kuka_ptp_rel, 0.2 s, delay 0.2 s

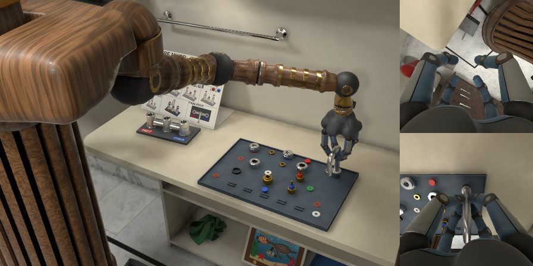R joints -1 70 93 75 -67 -81 69, 665 -656 116, 6 -1 -100, -82 -58 -4, 16, tips 0 -17 180, 18 0 180, 0 18 180, -17 0 180. L joints 77 77 -96 142 77 -97 140, 436 299 276, 0 0 -100, -26 -96 0, 60, tips 0 40 179, 39 0 179, 0 -40 179, -40 0 179. Torso joints 410. Base. Camera -692 -786 1067, 75 37 -54, 40 -91 -6

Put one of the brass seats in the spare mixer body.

R: PTP_REL {A1 0.28, A2 0.01, A3 -0.26, A4 -0.68, A5 -0.55, A6 -0.24, A7 0.53}
R: GRIP(0.1)
R: SET_thumb({thumb_x 0.0, thumb_y 11.7, thumb_z -8.2})
R: SET_index({index_x -14.1, index_y -0.1, index_z -14.1})
R: SET_middle({middle_x 0.0, middle_y -15.2, middle_z -13.2})
R: SET_ring({ring_x 14.9, ring_y 0.0, ring_z -13.2})
L: PTP_REL {A1 0.05, A2 0.00, A3 -0.01, A4 0.04, A5 -0.01, A6 0.01, A7 -0.01}
L: GRIP(59.8)
